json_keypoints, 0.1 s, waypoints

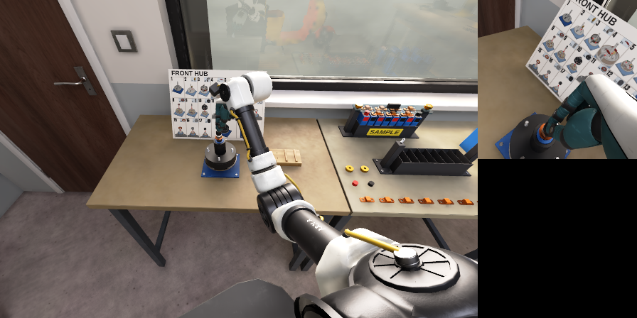R 614 -242 201, 1 32 -95, 100 -6 -1, 0, tips 15 39 125, 17 50 125, 6 43 74, -10 40 66, -21 39 59. Base. Head -27 46. Camera 69 -40 653, 61 -31 -73, -45 -89 0
{"arm": {"points": [612.4, -280.4, 314.8, 604.0, -241.0, 201.4, 624.0, -242.2, 201.2], "thumb": [15.0, 38.8, 124.7], "index": [16.9, 49.7, 125.1], "middle": [6.5, 43.3, 73.7], "ring": [-9.5, 40.0, 65.7], "little": [-21.2, 39.2, 59.1]}, "base": [0.0, 0.0, 0.000], "head": [-0.472, 0.804]}

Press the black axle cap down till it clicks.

{"arm": {"points": [612.1, -279.8, 309.0, 603.8, -240.3, 195.5, 623.7, -241.6, 195.4], "thumb": [15.4, 45.1, 123.3], "index": [16.7, 47.6, 124.3], "middle": [6.5, 43.3, 71.7], "ring": [-9.6, 40.0, 64.7], "little": [-21.1, 39.2, 58.1]}, "base": [0.0, 0.1, 0.000], "head": [-0.475, 0.804]}
